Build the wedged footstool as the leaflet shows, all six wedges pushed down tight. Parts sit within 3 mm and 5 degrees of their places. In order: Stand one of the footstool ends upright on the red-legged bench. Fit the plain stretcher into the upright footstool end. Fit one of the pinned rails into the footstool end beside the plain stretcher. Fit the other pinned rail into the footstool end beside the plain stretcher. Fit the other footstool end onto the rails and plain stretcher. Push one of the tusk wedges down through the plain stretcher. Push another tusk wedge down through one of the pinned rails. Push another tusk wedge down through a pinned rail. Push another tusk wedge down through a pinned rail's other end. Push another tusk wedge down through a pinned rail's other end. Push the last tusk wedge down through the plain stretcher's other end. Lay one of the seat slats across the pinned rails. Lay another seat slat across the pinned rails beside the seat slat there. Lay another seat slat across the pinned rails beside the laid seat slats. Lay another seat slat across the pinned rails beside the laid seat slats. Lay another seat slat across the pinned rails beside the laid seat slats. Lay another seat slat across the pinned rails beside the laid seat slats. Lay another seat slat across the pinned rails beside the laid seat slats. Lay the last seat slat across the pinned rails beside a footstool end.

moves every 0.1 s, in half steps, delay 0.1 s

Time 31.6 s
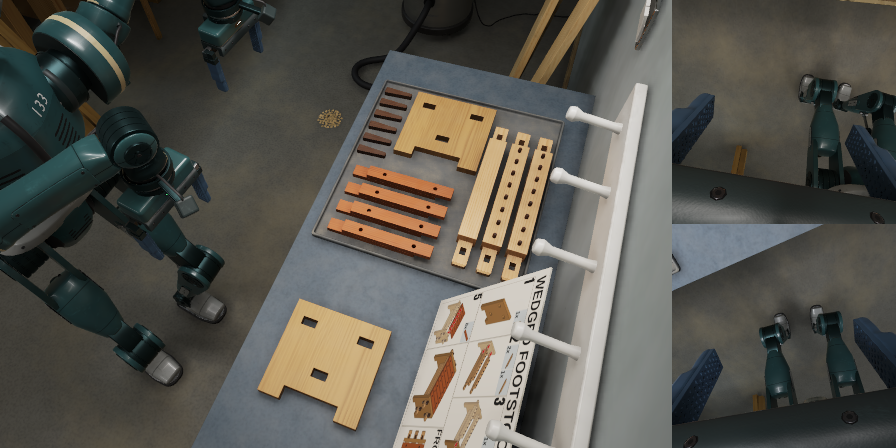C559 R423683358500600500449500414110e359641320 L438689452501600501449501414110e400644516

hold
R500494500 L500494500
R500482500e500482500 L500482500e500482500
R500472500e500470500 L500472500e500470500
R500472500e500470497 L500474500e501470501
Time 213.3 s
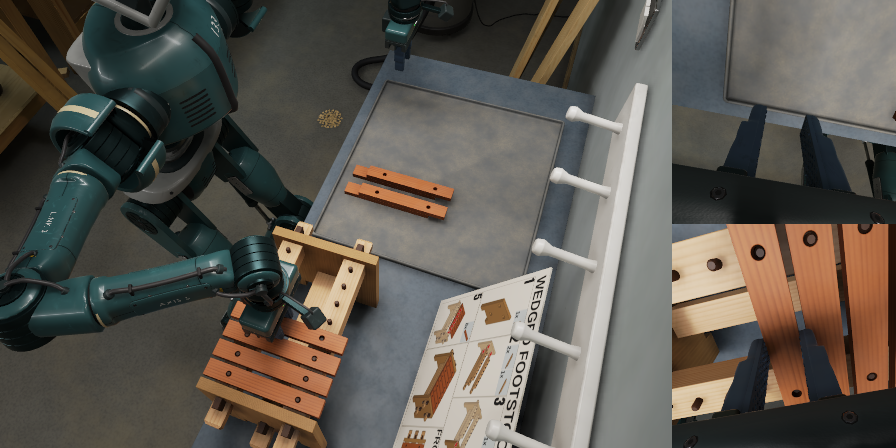C559 R460712327501600499464500407027e386657314 L520722487500600501462501408030e485674551

hold
hold
R506488508
R514468525
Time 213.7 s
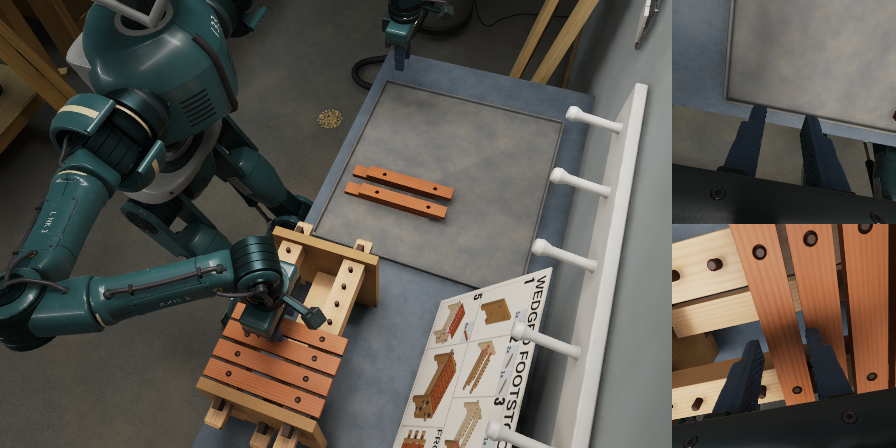C559 R460712327501600499464500407036e386657314 L520722487500600501462501408030e485674551

R527462549500500500506
R543478576e555460512
R552496593e574458519
R555500598e582462525
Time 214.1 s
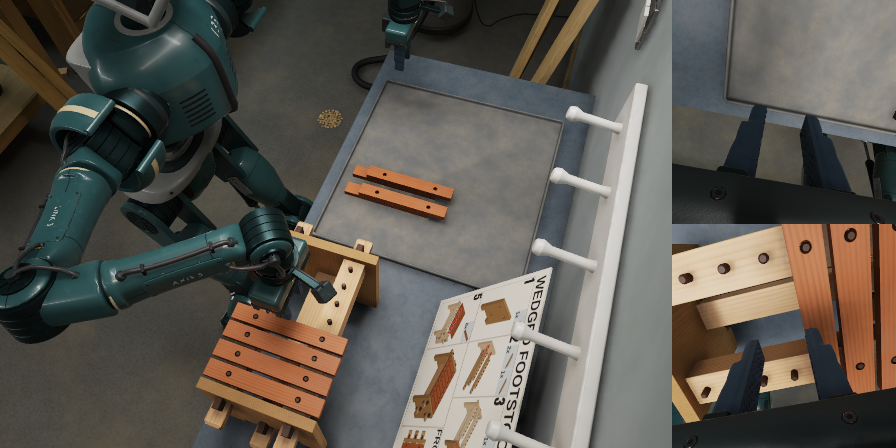C559 R467707339501600499464500407036e398649316 L520722487500600501462501408030e485674551

R555500598e585468530
R553498597501502499500e585470536
R555498598e587474543
R555498598503502500500e585478547
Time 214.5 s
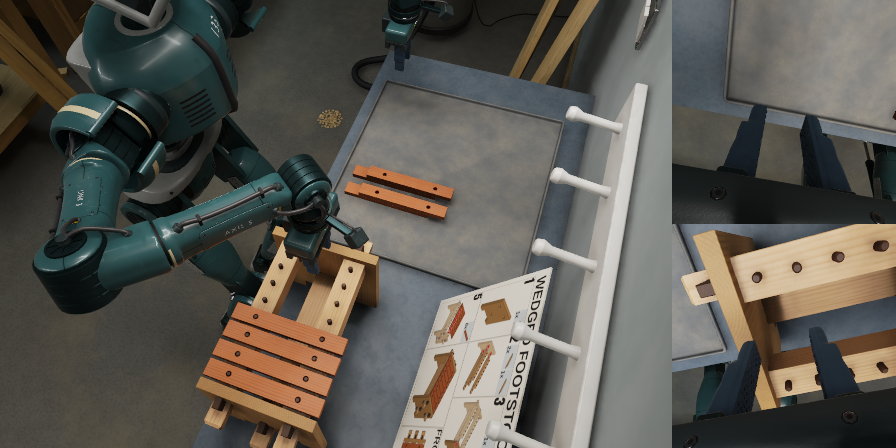C559 R478706360501600499463499407042e416642324 L520722487500600501462501408030e485674551

R555500598e584482554
R553500597e581486560
R552508596e578494563
R553518594e577502567
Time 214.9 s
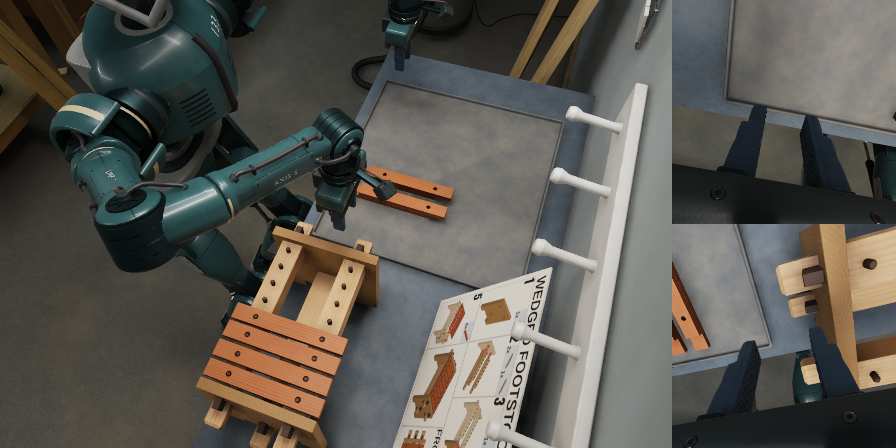C559 R490706380500600500462500407042e434639337 L520722487500600501462501408030e485674551

R550536589500502500500e574514567
R547552583e570524566
R543566573e561534560
R540580565e557546556
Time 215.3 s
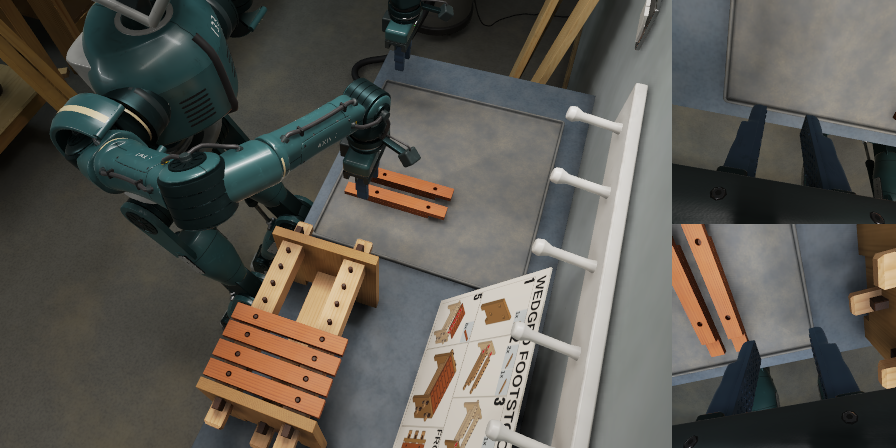C559 R500715398500600499461499408042e449644351 L520722487500600501462501408030e485674551

R537586556501500499500e551552553
R536590555e546556553
R532586551e539552555
R529576545
